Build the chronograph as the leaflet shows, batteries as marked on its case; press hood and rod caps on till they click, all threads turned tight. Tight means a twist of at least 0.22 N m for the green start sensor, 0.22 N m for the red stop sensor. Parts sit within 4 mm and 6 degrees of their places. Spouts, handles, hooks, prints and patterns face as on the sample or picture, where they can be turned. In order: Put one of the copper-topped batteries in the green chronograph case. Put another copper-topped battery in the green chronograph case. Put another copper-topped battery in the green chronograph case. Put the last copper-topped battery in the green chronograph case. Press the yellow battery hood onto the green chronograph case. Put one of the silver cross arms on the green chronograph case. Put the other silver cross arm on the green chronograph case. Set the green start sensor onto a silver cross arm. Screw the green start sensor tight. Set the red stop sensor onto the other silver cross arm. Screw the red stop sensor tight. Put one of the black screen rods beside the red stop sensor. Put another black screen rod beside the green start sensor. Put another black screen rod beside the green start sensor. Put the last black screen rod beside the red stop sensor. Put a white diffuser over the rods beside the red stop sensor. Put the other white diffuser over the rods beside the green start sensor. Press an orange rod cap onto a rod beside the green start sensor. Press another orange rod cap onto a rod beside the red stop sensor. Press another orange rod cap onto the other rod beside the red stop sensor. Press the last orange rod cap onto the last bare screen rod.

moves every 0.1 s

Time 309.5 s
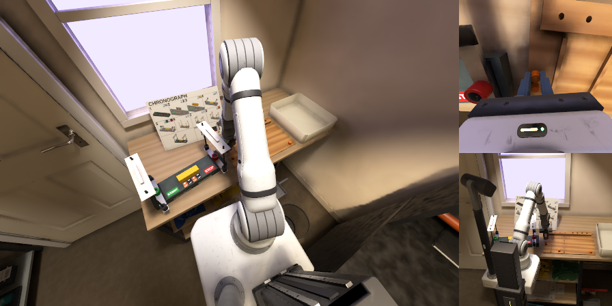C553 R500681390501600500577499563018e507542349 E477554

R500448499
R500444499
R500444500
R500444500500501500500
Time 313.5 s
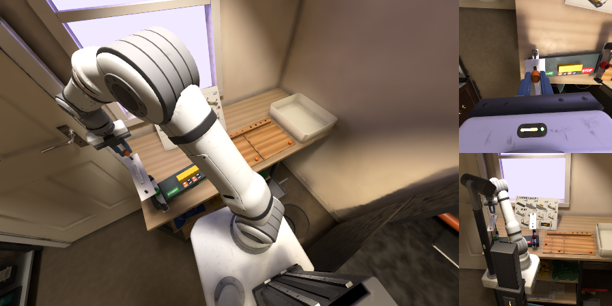C553 R399621341500600500580500559018e474526302 E477554

R500513500
R500516500
R500515500
R500514500
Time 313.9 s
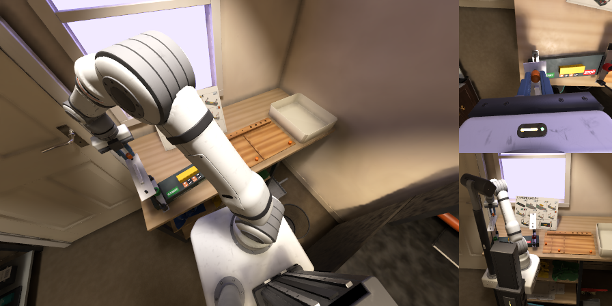C553 R399627341501600500580500559018e472527303 E477554

R500515499
R501514499
R501513499
R501514499
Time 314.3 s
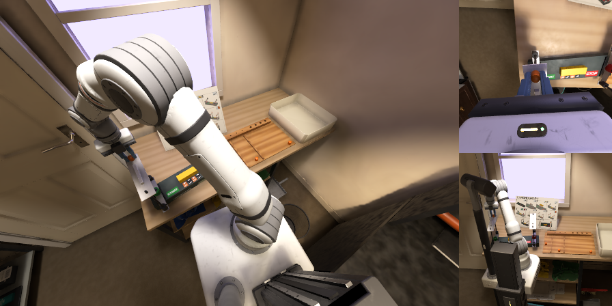C553 R398630341500600500580500559018e470528304 E477554

R500513500
R500508500
R500503501
R500498501
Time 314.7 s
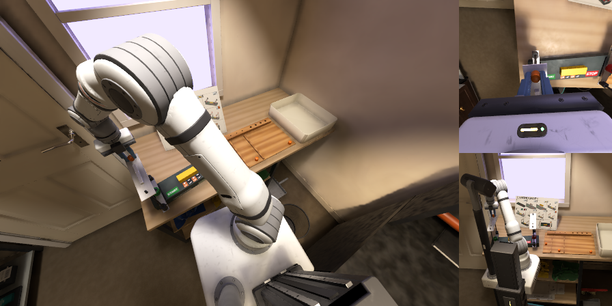C553 R398630341500600500580500559018e471528303 E477554

R500495500
R500494500
hold
hold
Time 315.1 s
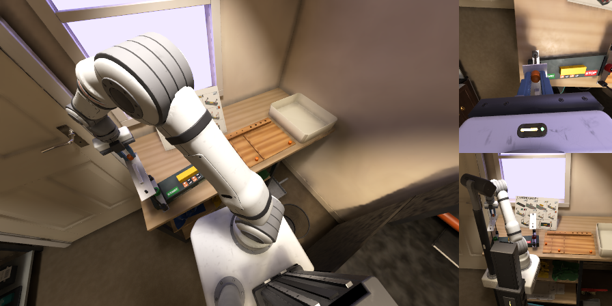C553 R399628341500600500580500559018e472527303 E477554

hold
R500501500
R500503500
R500504500
R500504500500500500511
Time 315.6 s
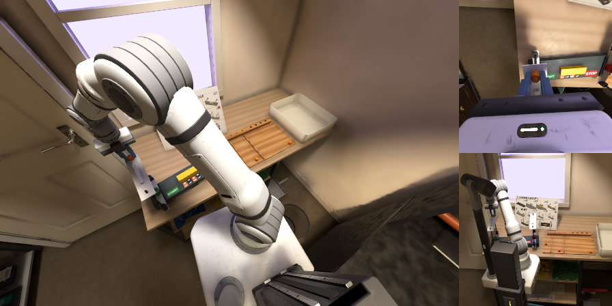C553 R399629341500600500580500559018e471528303 E477554

hold
hold
hold
R500499500
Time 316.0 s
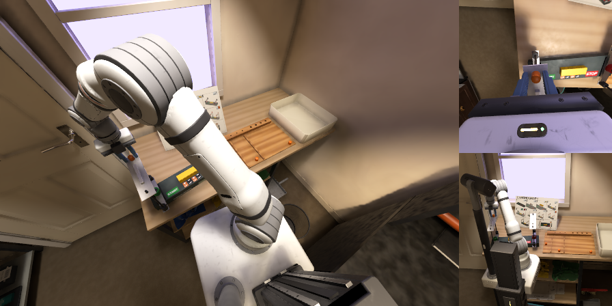C553 R399630341500600500580500559029e471528303 E477554

R501492500
R501483500500500500504
R502475500
R505472502
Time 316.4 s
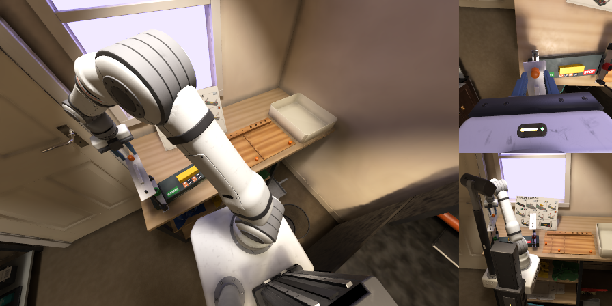C553 R399625341500600500580500559033e474526302 E477554

R517480507
R531491512
R543498516500499500500
R549499518
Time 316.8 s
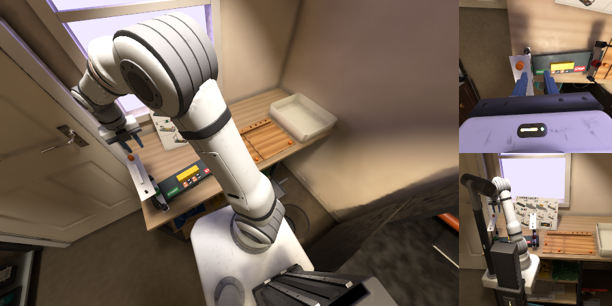C553 R411619346500600500580500560033e483521301 E477554

R551499519
R551500520
R551500520
R551500519500499500500
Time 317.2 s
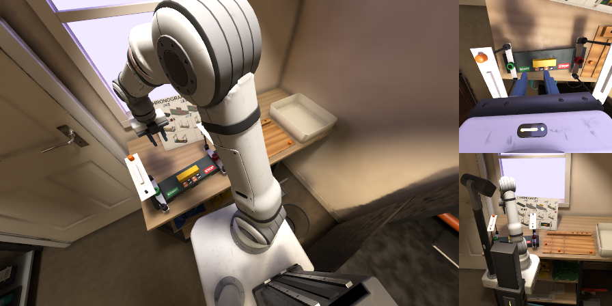C553 R430619353500600500580500560033e495517300 E477554

R551500519
R551500519
R551500520
R551499520
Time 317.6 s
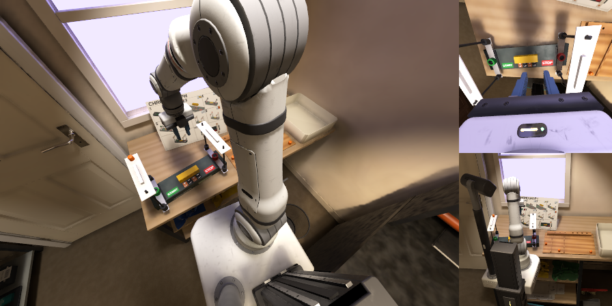C553 R453619361499600500579501561033e505514298 E477554

R551500520
R550500520501499499500
R551500520
R551499520
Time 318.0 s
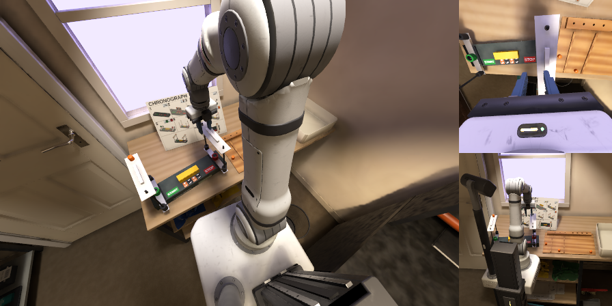C553 R477619370499600500579500562033e512513297 E477554

R551500520
R550503519
R546513518500499499500
R540525516
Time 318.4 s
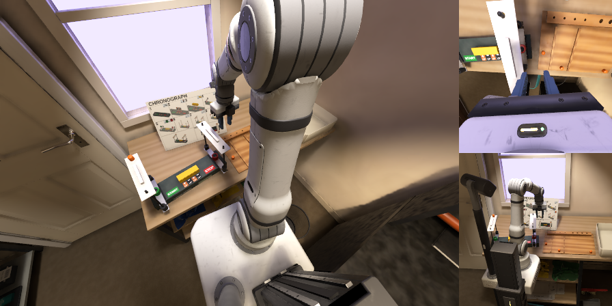C553 R499621378500600500578500562033e516514301 E477554

R526538512
R513548506
R504554502500499500500
R501555501
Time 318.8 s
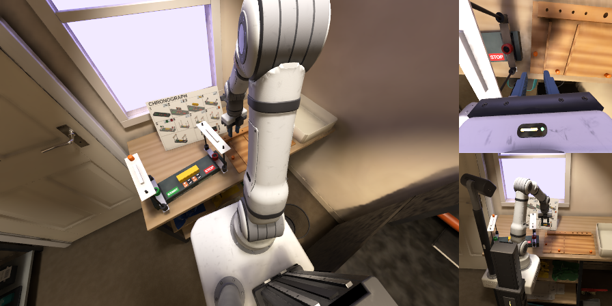C553 R506640381500600500578500563033e516518314 E477554

R500555500
R500554500
R500553500
R500550500
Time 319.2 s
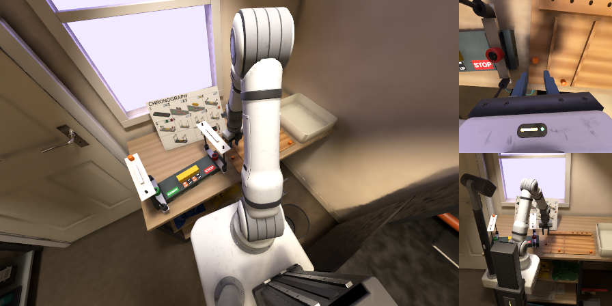C553 R506664381500600500578500563033e513527332 E477554

R500541499501499500500
R500530499
R500520500
R500513500
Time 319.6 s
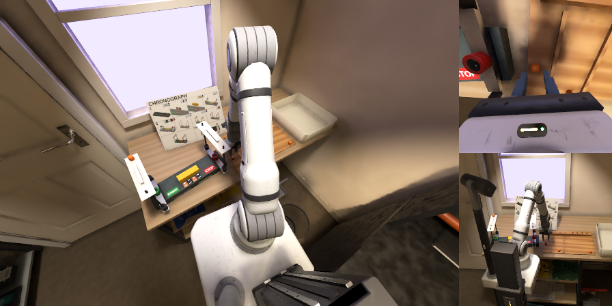C553 R506678381500600500577500564033e511535342 E477554

R500507500
R500504500
R500501500
hold
